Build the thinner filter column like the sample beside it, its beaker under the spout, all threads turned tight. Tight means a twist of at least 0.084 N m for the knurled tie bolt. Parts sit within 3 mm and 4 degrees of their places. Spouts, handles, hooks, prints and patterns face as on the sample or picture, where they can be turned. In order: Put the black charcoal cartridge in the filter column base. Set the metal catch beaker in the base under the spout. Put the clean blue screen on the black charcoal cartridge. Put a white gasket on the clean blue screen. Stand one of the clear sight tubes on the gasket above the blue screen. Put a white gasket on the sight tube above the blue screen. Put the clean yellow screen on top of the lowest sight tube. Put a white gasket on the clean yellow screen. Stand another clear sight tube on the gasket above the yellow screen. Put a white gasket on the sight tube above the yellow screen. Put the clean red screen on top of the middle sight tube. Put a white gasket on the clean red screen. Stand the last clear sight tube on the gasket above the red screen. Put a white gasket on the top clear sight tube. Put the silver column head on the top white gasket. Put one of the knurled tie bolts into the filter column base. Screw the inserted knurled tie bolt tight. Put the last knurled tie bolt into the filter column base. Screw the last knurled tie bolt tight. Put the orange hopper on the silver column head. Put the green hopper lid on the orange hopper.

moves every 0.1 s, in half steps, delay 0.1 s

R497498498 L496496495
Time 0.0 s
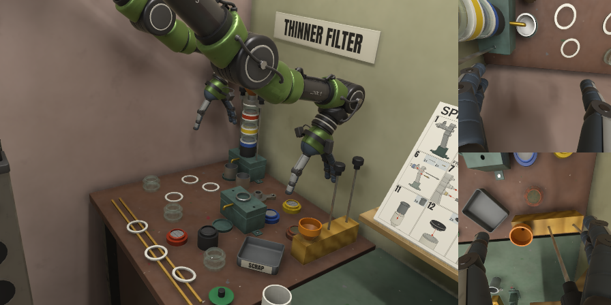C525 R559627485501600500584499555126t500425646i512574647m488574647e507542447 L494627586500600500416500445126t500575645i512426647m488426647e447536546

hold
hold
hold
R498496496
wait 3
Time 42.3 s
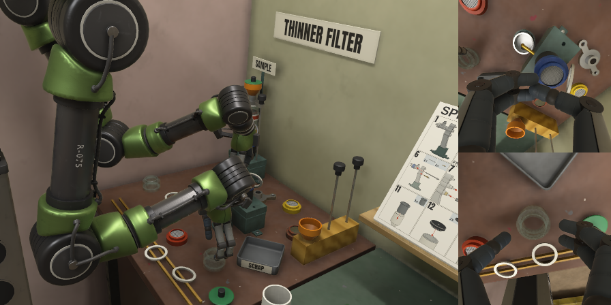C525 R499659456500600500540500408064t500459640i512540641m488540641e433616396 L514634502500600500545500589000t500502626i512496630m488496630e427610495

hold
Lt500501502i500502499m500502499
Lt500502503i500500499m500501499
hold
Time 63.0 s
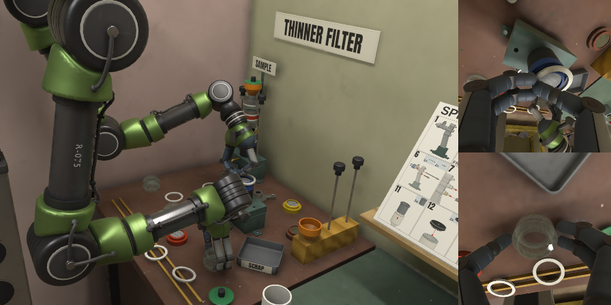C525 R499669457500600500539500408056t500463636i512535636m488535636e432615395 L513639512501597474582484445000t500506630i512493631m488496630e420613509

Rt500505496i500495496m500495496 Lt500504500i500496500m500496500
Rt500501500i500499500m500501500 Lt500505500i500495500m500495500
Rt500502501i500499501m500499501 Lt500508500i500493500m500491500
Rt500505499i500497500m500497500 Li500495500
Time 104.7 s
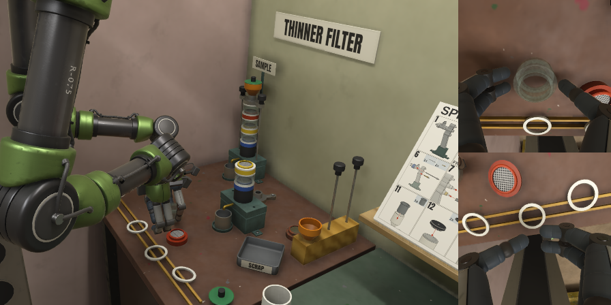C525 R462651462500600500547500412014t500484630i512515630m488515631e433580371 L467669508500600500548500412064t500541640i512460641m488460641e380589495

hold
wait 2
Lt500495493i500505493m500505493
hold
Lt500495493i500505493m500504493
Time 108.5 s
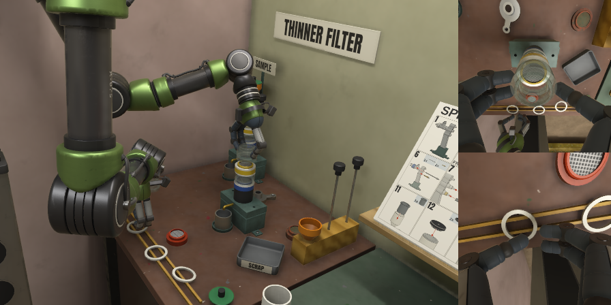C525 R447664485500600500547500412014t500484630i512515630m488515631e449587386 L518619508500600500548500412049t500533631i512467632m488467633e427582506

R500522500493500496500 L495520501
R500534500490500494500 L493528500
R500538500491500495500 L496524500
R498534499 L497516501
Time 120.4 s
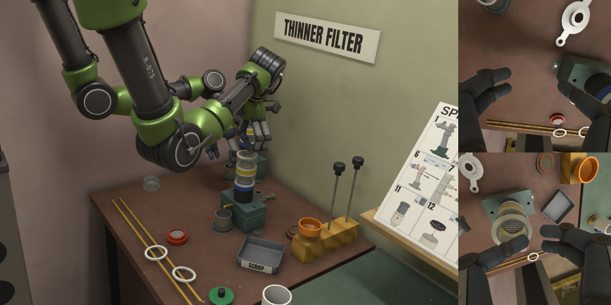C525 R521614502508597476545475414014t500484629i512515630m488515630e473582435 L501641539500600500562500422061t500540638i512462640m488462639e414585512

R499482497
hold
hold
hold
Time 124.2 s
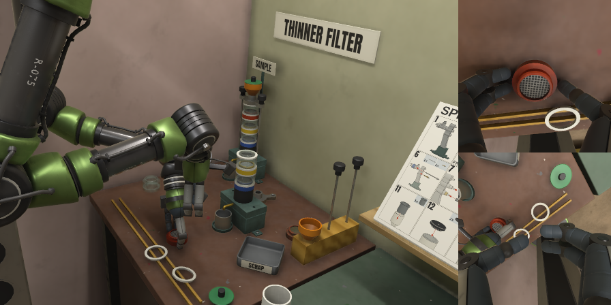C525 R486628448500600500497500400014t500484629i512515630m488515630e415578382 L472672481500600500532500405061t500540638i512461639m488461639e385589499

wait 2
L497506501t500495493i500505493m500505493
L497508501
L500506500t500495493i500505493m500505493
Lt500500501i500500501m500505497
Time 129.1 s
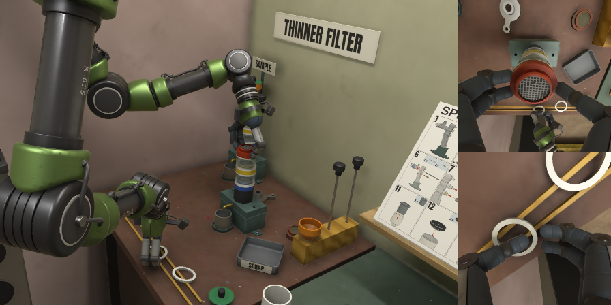C525 R461672457500600494497494400013t500484629i512515630m488515630e440580367 L517619508500600500548500412050t500534632i512466633m488467633e426582506

hold
L497500501
hold
Rt500499501
Rt500499502
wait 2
Rt500505500i500495500m500495500 Lt500497499i500503499m500502500
Lt500499500i500501500m500501500
Rt500505500m500495500 Lt500501502i500498502m500498502
Rt500505500i500495500m500495500 Lt500503505i500497505m500497505
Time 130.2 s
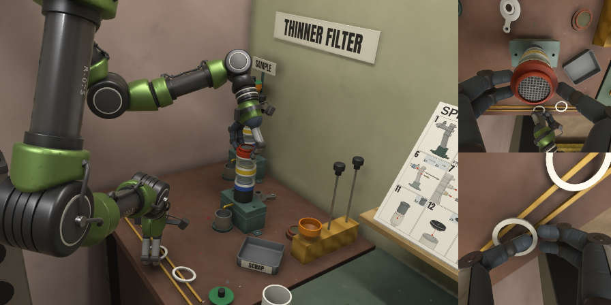C525 R461672457500600494497494400005t500489629i512511630m488511631e440580367 L517619508500600500548500412052t500535632i512466634m488467633e426582506

Rt500505500i500495500m500495500 Lt500504506i500497506m500497506
Rt500504500i500495500m500495500 Li500498505m500497505
Rt500501500i500499500m500499500 Li500499502
Rt500502498i500499498m500498498 Lm500498501
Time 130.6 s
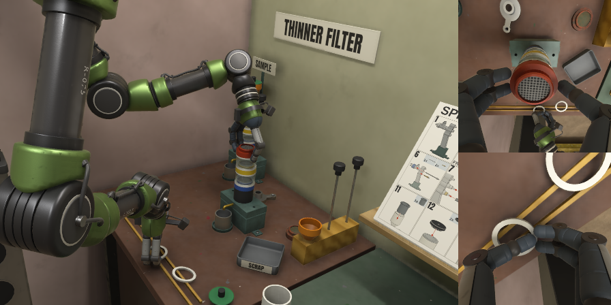C525 R461672457499600494497494400000t500493630i512507631m488507631e440580367 L517619508500600500548500412061t500540638i512462640m488462640e426582506

Rt500503497i500498498m500497497
Rt500503498 Li500499500
Rt500503499i500497499 L497490501
L497472501
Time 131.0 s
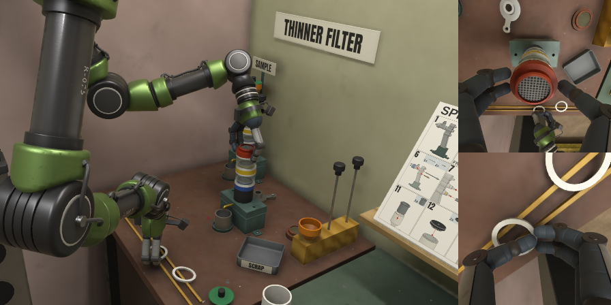C525 R461672457499600494497494400000t500494628i512508630m488507631e440580367 L517619508500600500548500412061t500540639i512461640m488461640e426582506

L497458501
Rm500496498 L497452501
L498460499
L498474499
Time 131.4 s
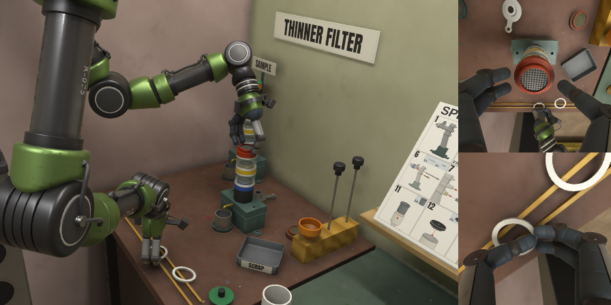C525 R461672457499600494497494400000t500494629i512508631m488507631e440580367 L517613508500600500548500412061t500540639i512461640m488461640e427582507

hold
hold
hold
R497492501 L488486504500498500500t500501501i500499501m500499501
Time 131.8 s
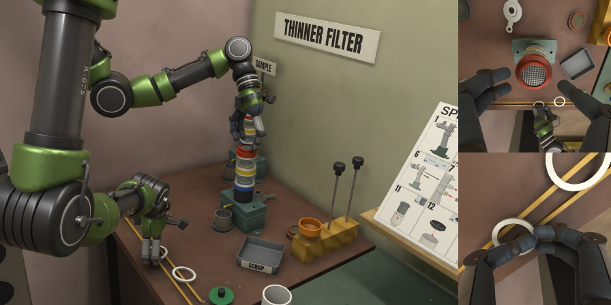C525 R461672457499600494497494400000t500494629i512508631m488507631e440580367 L517611508500600500548500412061t500540639i512461640m488461640e428581507

R499480502 L474476508502492501500
R502456504 L446478519504484500500t500501501m500499501
R509434508 L420490529506474501500
R523412521 L399506540506466501500
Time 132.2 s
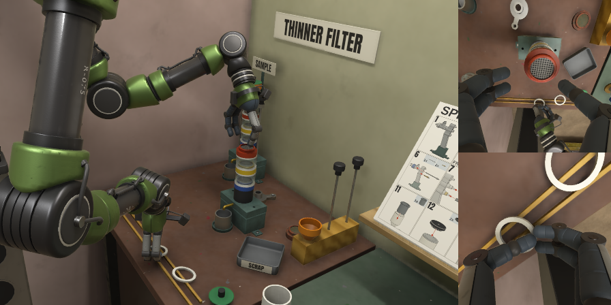C525 R462668457499600494497494400000t500494629i512507630m488507630e440579366 L512608510500600501553501415064t500541640i512460641m488460641e425582507

R537398532 L388522547508460502500
R552392545503500499500 L387538551508460502500
R562394552 L391550553508458502500
R567396555 L395558554510460503500
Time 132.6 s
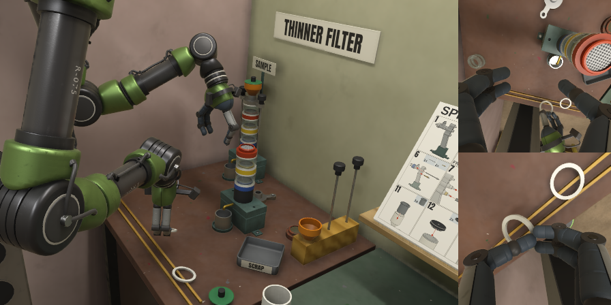C525 R468651463499600495497495400000t500493629i512506630m488506630e436580368 L494612518498600505570505429064t500541640i512460641m488460641e409587504

R569396556503500499500 L400564554510460503500
R571398557 L404570554510460503500
R573398558 L405572553509460505500
R574400559 L407576554509460505500
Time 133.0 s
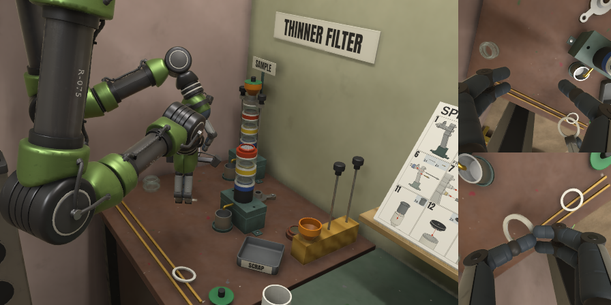C525 R480634472499600497497497400000t500493629i512506630m488506630e436584380 L478623527495599509585509448064t500541640i512460641m488460641e391589499

R576402560503500499500 L409576555509460505500
R578408561 L409578555508460507500
R580414565503500499500 L411578554506460506500
R587422569 L411578554506462506500
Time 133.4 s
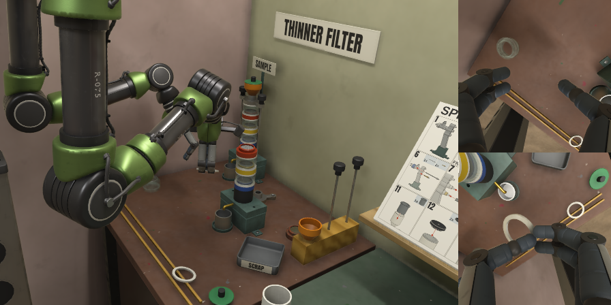C525 R493618483500600498497498400000t500493629i512506630m488506630e444589397 L462636537489599511594513469064t500541640i512460641m488460641e379588493

R592434572503500499500 L412580552506462506500
R594450573 L422582549506466506500
R589468570503500499500 L431584540506470506500
R572488555 L451574527504480505500
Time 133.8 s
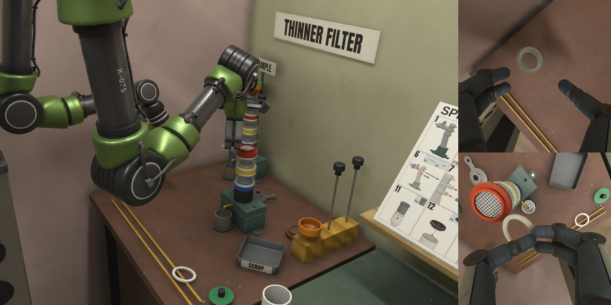C525 R509608495500600499497499400000t500493629i512506630m488506630e457589415 L449650546484598510598517490064t500541640i512460641m488460641e375587486

R549506539 L469560516503488502500
R525510520503500499500 L484536507503494502500
hold
R502502501
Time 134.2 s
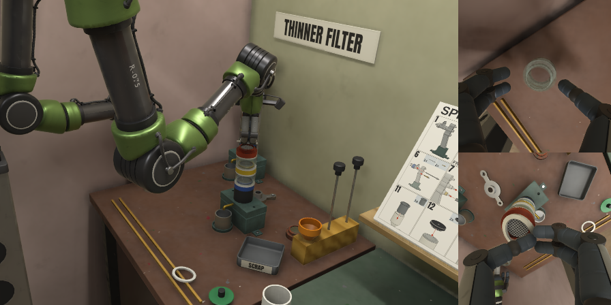C525 R517608501499600500497500400000t500493629i512506630m488506630e465587424 L444659549481598510598519498064t500541640i512460641m488460641e375587485

hold
hold
hold
hold
R499498497t500504497i500498499m500498499 L501498498
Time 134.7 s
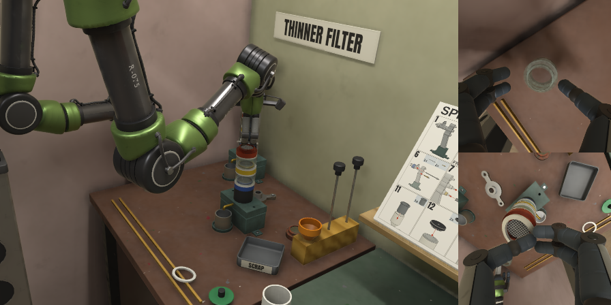C525 R517608502500600500497500400000t500493629i512506630m488506630e465587424 L443660549481598511598519498064t500541640i512460641m488460641e375587485

L502496497
hold
R498498496
hold
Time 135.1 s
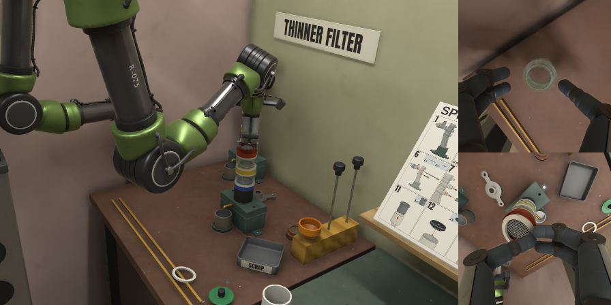C525 R517608501500600500497500400000t500493629i512506630m488506630e465587424 L444659549481598511598519498064t500541640i512460641m488460641e375587485

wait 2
R498504499513500498500 L500512500
R497508501524500496500 L500528500
R498514499535500493500 L500544500
R497514498536500494500 L498552499
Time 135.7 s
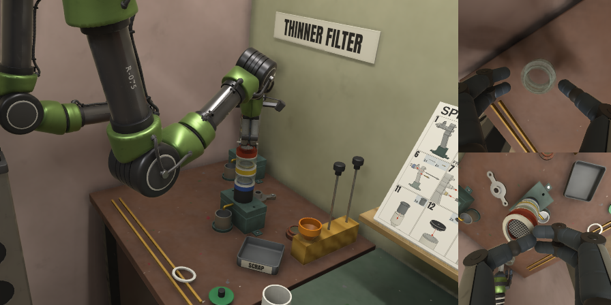C525 R517609502501600508497508400000t500493629i512506630m488506630e463587421 L444662549481598511598519498064t500541640i512460641m488460641e375587485

R498516496529500494500 L498546499
R498520496521500496500 L498538499
R499520497
R499520497505500499500 L500510500
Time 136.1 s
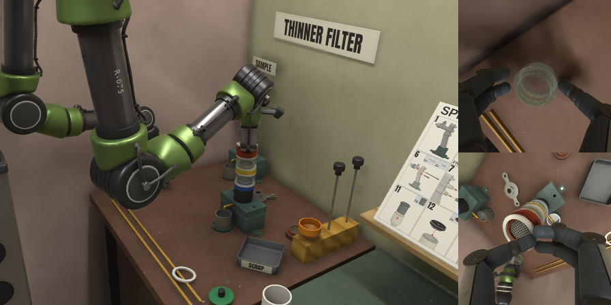C525 R517612502504597524498524403000t500493629i512506630m488506630e457589413 L444669549481598511598519498063t500540639i512460641m488460641e377588487

R499514497 Lt500502501
L496508500
hold
Lt500504502
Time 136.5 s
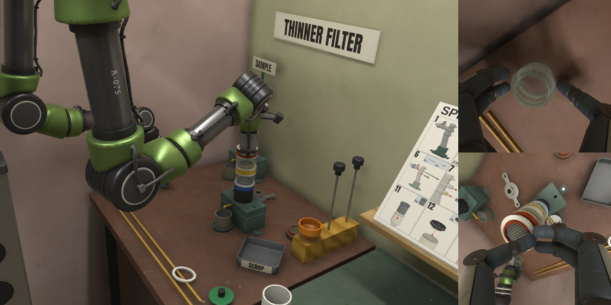C525 R517614502504597526498526403000t500493629i512506630m488506630e456589412 L444670549482598511598518498062t500539639i512460641m488460641e377588487

hold
Lt500505502
Rt500502498i500499499m500499500 L496506500t500498493i500505493m500505493
Rt500501500i500499500m500499500 Lt500497493
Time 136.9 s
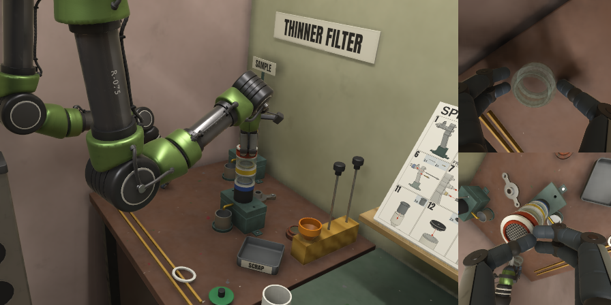C525 R517614501505597525498526403000t500493629i512506630m488506630e456589412 L444670549483598511598518498062t500539640i512460641m488460641e377587486

Rt500498500i500502500m500502500 L496502500t500496493i500505493m500505493
Rt500497500i500503500m500503500 L498494499t500495495i500505495m500505495
R497492498t500495500i500505500m500505500 L498492499500500500500t500495496i500505496m500505496
R498482496t500492500i500507500m500507500 Lt500499500i500500501m500500501
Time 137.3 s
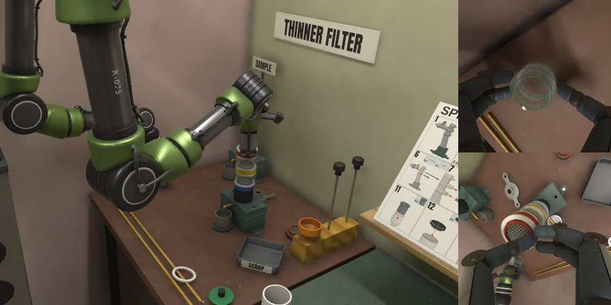C525 R517614502504597525498525403000t500491629i512508630m488508630e456589412 L444670549481598511598519498051t500535631i512467632m488467632e377588487

R497472498 Lt500497500i500501501m500501501
R498468499 Lt500494499i500503500m500503500
R500472500 Lt500493499i500505499m500505499
hold
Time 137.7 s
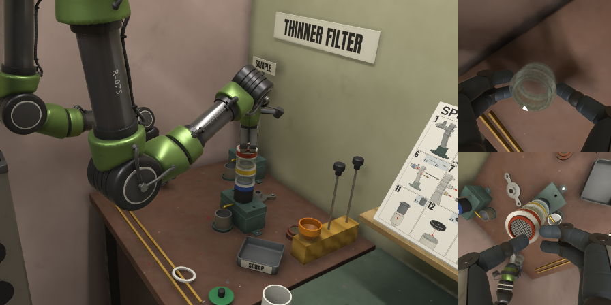C525 R517610502505597525498526403013t500484629i512514630m488514630e456589412 L444670549481598511598519498050t500534631i512466633m488467633e377588487

Lt500494498i500506498m500505498
L499498497
hold
hold
R493498496500492500500
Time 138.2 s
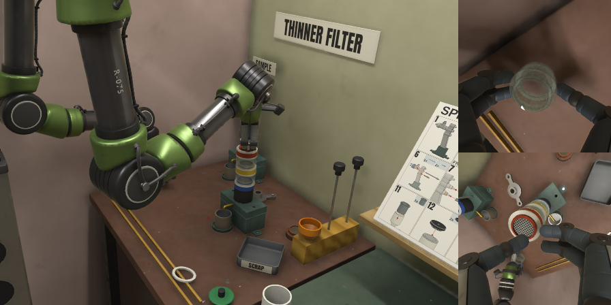C525 R517609502505597525498526403013t500484629i512515630m488515630e457589413 L444670549481598511598519498049t500534631i512467632m488468632e377588487

R486498492500484500500
R478508487498474499500
R471520482497464498500
R466532479498456496500
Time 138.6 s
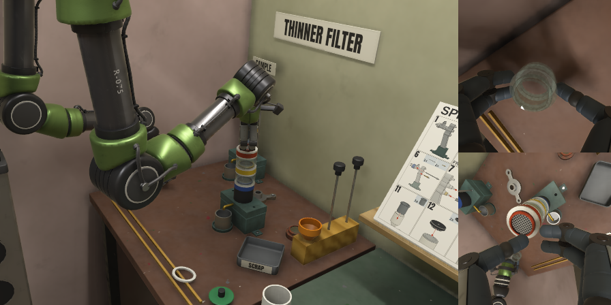C525 R516609501503597525505525403013t500484629i512515630m488515630e457589413 L444670549481598511598519498049t500534631i512467632m488468632e377588487

R464538478498452496500
R463542480498452496500
R463542480497450498500 L498496499
R463544480497450498500 L498486499
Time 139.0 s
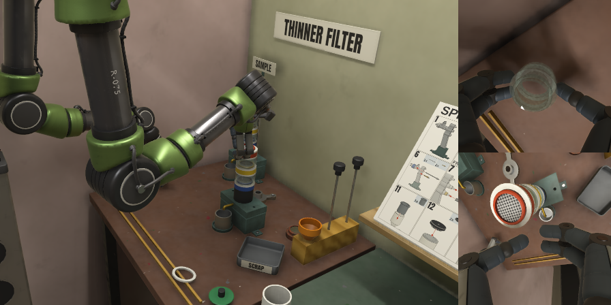C525 R510615498499597524530523408013t500484629i512515630m488515630e456589411 L444670549481598511598519498049t500534631i512467632m488468632e377588487

R466544479498450496500 L501468498
R466544479498452496500 L511442493500502500500
R467544478498452496500 L528418484500504500500
R466544479498450496500 L549404473500508500500
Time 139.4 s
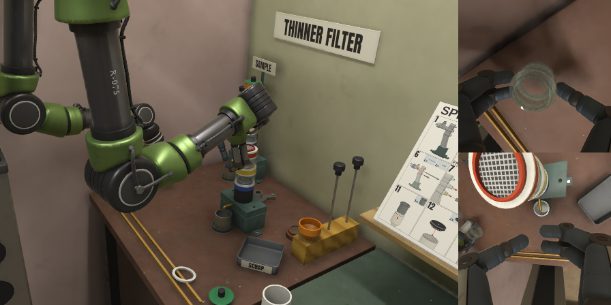C525 R504623495494598521556520420013t500484629i512515630m488515630e455589411 L445665549481598511598519498049t500534631i512467632m488468632e376587486

R467546480498450496500 L568398461500510500500
R469544481499450495500 L581398455500512500500
R472544481500452496500 L588400450500512500500
R472544481500452496500 L591402450500512500500
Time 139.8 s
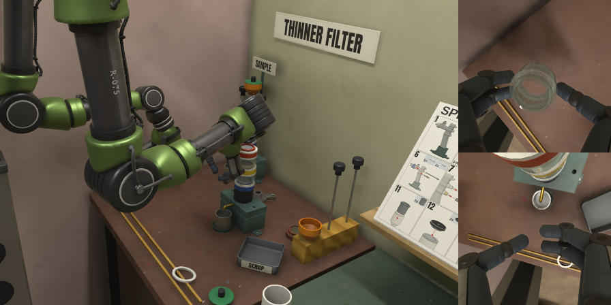C525 R499630491491598518577518439013t500484629i512515630m488515630e455589411 L455649544482598512598519493049t500534631i512467632m488468632e376588489

R474544482500452496500 L592404448498514499500
R476542486501452494500 L593406446498514499500
R478542489502454492500 L593408446498514499500
R481542493505456491500 L596408446500514500500
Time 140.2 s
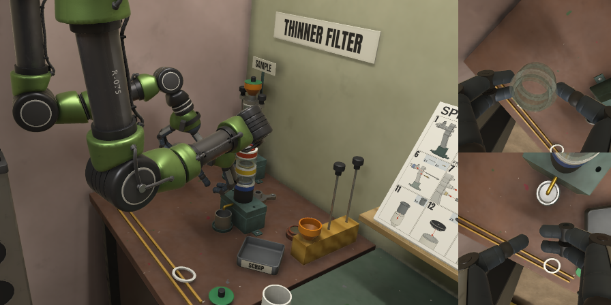C525 R494638489490598515592515463013t500484629i512515630m488515630e456589412 L470633535483598513597519485049t500534631i512467632m488468632e384589496

R486542496506458490500 L598410447500514500500
R491542499507460488500 L600414443500514500500
R492542502508460486500 L603422441498514499500
R493542503509460485500 L605430437498514499500
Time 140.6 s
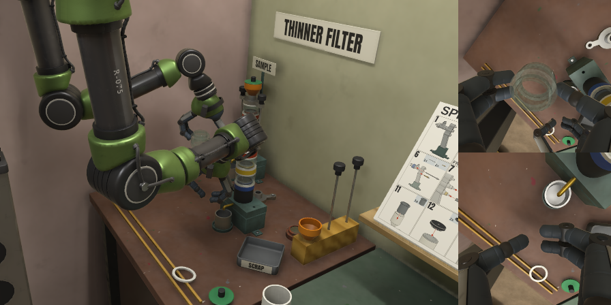C525 R492645488492598516599511487013t500484629i512515630m488515630e456589413 L487618526484598515595519477049t500534631i512467632m488468632e400589501

R495540501509458485500 L608440437498514499500
R495540501509458485500 L609452435500514500500
R494538499508456484500 L605466437500512500500
R493536496508454484500 L585486448500510500500
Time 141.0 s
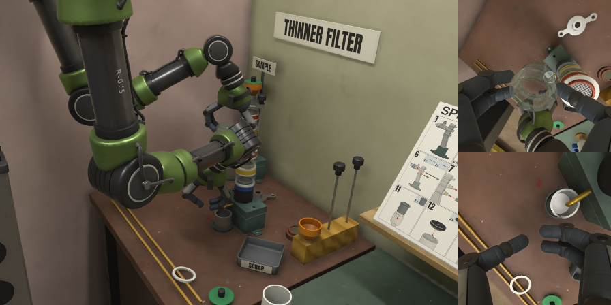C525 R492652489496598520599502512013t500484629i512515630m488515630e456589414 L505608516485598516593519469049t500534631i512467632m488468632e418585502

R492532493508454484500 L560502462
R492530490507452485500 L531508479498504499500
R492528490505452484500
R490526489504452486500 L502502497
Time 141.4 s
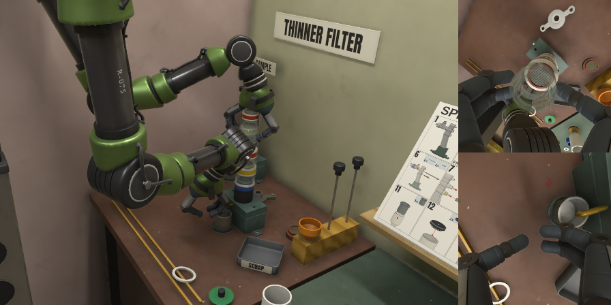C525 R491658488499597523592492538013t500484629i512515630m488515630e456589413 L517607508485597517592520465049t500534631i512467632m488468632e429581501

R491524488503452488500
R490522485502452489500
R490520482502452489500
R489518479502452489500
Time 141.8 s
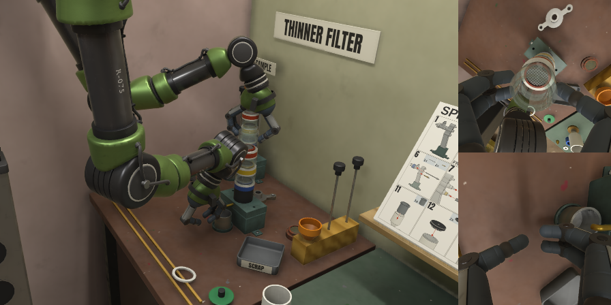C525 R490663486499597525577484562013t500484629i512515630m488515630e455589413 L518608508486598516592519465049t500534631i512467632m488468632e429581501

R489516479501452491500
R488514477500450493500
R488514474498450492500
R487512471497450493500
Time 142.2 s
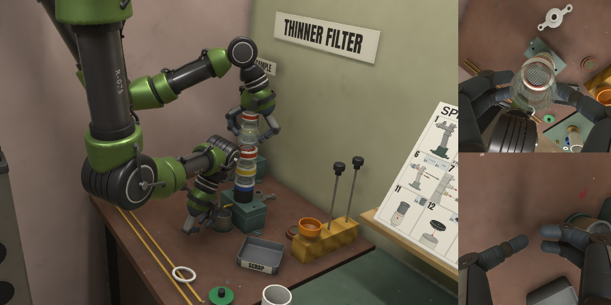C525 R488666483497597525556480581013t500484629i512515630m488515630e454589412 L518608508486598516592519465049t500534631i512467632m488468632e429581501

R484510472496450495500
R485506470496450495500
R485504467495452497500
R484502465495452497500
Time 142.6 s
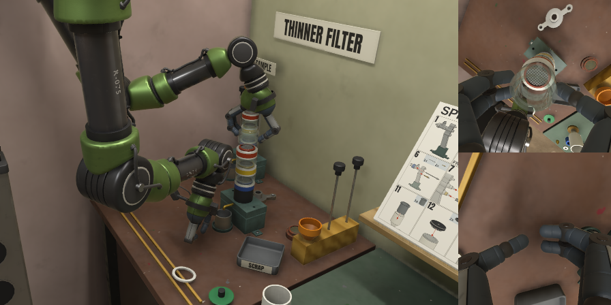C525 R486668478493597522529481594013t500484629i512515630m488515630e452589410 L518608508486598516592519465049t500534631i512467632m488468632e429581501

R483502462494450499500
R483500459493450500500
R481498458490450501500
R482494456490452501500
